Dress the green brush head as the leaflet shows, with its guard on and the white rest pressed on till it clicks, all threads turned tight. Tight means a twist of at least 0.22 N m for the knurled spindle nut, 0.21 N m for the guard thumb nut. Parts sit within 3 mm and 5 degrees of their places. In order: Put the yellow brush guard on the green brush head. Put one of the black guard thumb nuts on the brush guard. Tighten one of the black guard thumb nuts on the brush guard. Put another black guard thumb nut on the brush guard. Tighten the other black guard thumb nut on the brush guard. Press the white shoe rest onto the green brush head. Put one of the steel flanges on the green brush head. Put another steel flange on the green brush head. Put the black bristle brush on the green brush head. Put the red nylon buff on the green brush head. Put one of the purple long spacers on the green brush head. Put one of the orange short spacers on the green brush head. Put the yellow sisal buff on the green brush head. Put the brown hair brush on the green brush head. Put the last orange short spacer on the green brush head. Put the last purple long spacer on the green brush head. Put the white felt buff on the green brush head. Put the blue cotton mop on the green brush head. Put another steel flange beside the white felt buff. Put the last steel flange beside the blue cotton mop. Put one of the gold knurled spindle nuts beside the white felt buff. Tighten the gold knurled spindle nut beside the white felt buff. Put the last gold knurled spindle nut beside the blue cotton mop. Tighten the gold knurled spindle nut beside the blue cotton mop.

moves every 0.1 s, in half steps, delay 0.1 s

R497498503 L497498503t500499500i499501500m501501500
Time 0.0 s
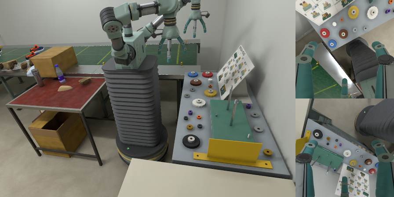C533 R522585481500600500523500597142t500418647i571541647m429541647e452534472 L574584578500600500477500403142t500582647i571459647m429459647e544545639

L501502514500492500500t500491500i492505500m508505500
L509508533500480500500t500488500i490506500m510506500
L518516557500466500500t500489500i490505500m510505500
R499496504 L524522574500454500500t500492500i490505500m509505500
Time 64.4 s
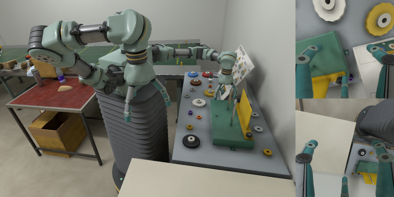C533 R487585370500600500555500584142t500418647i571541647m429541647e418534385 L605666496500600500497500600121t500569646i559465647m441466647e581616561

L522500477
L529496475
L528498476
L522500477m495493499
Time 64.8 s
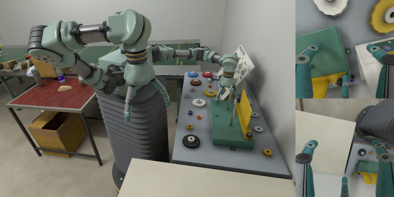C533 R487585370500600500555500584142t500418647i571541647m429541647e418534385 L608668492500600500495500600117t500569646i559465647m445472648e582617557

L510500475m492490498
L500498474m492486498
L491498477m494484498
L482496480m497483498
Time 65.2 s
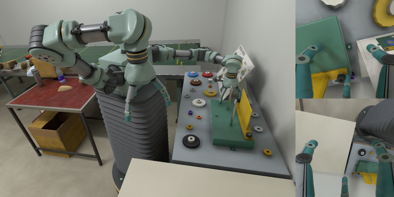C533 R488585371500600500555500584142t500418647i571541647m429541647e419534385 L611668490500600500494500600120t500569646i559465647m439475647e583617553

L476494485m503486499
L471494491m507493500
L461494504m511497502
L455496517m512501503
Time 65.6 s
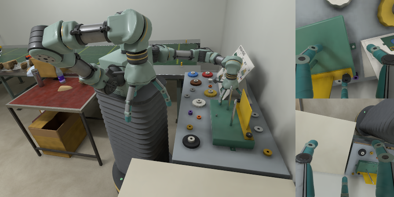C533 R487585370500600500555500584142t500418647i571541647m429541647e418534385 L609668486500600500495500600130t500569646i559465647m430458643e583617552

L458496532m513504503
L473498542m511509503
L502498535m504508502
L526498522m498506501
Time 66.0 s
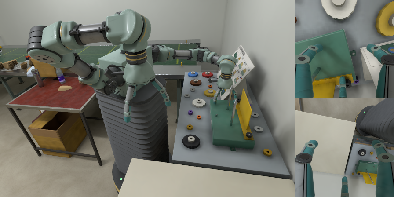C533 R487585370500600500555500584142t500418647i571541647m429541647e418534385 L602668490500600500496500600122t500569646i559465647m443459646e582618557

L541498500m496504500
L541498485
L532498477
L522500477m492493499
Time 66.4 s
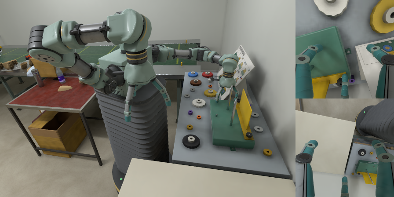C533 R487585371500600500555500584142t500418647i571541647m429541647e419534385 L608668492499600500496500600116t500569646i559465647m447472648e582617557

L510500475m490490498
L502498476m491486498
L491498477m492483497
L484496479m495482497
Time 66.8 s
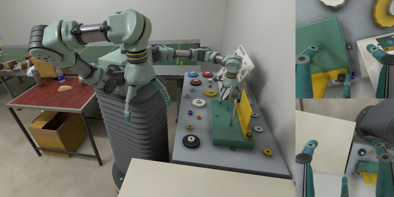C533 R488585371500600500555500584142t500418647i571541647m429541647e419534385 L611668490500600500494500600119t500569646i559465647m440477647e583617553

L476496482m500483498
L471494491m506489500
L461494504m510495501
L454496514m511501502
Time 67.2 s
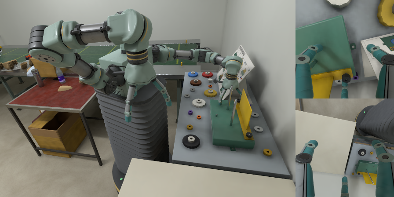C533 R488585370500600500555500584142t500418647i571541647m429541647e418534385 L609669486500600500495500600130t500569646i559465647m430457643e583617552

L457498530m513504503
L473498540m511509504
L502498538m505508503
L528498523m499507501
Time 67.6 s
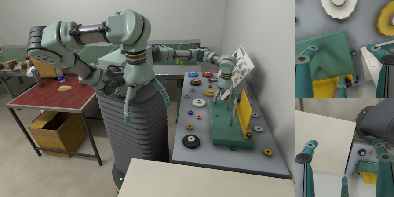C533 R487585370500600500555500584142t500418647i571541647m429541647e418534385 L602668490500600500496500600123t500569646i559465647m442458645e582618557

L540498502m497504500
L541498485
L530496476
L520500475m492494499
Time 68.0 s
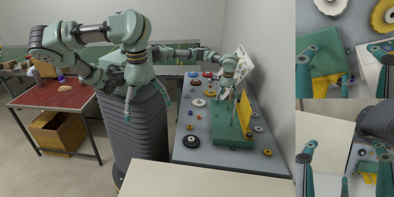C533 R487585371500600500555500584142t500418647i571541647m429541647e419534385 L608668492499600500496500600116t500569646i559465647m447471648e582617557

L510500475m490490498
L502500476m489488498
L493498476m490486497
L485496477m493484497
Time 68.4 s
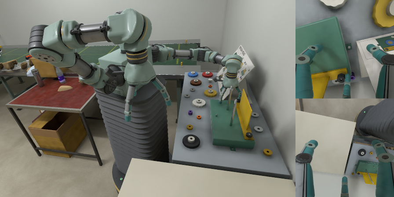C533 R488585371500600500555500584142t500418647i571541647m429541647e419534385 L611668490500600500494500600118t500569646i559465647m440477647e583617553

L477496484m499485498
L471494491m505489500
L461494504m509494501
L453494510m514497503
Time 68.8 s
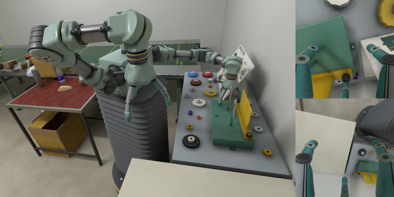C533 R488585370500600500555500584142t500418647i571541647m429541647e418534385 L609669487500600500495500600131t500569646i559465647m427460643e583617552

L452496507m516502504
L459498500m517505504
L475498495m506508503
L489498494m499508501
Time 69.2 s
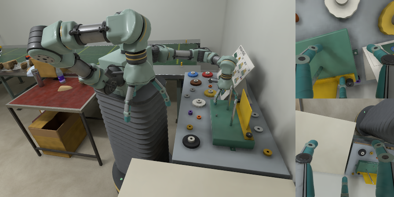C533 R487585370500600500555500584142t500418647i571541647m429541647e418534385 L602668487500600500496500600123t500569646i559465647m442457646e582618554

L497498497m496507500
Lm497503500
Lm498501500
hold
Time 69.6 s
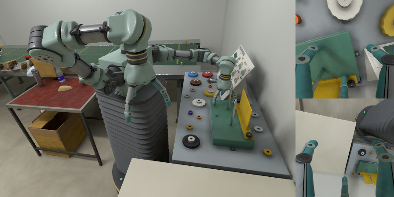C533 R487585370500600500555500584142t500418647i571541647m429541647e418534385 L601668486500600500496500600121t500569646i559465647m441465647e582618554

hold
hold
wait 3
L498498499
hold
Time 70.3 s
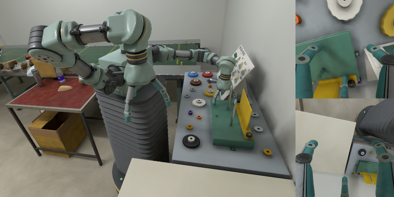C533 R487585370500600500555500584142t500418647i571541647m429541647e418534385 L601668486500600500496500600122t500569646i559465647m440465647e582618554

hold
hold
L504498524
L510498545
L526498547
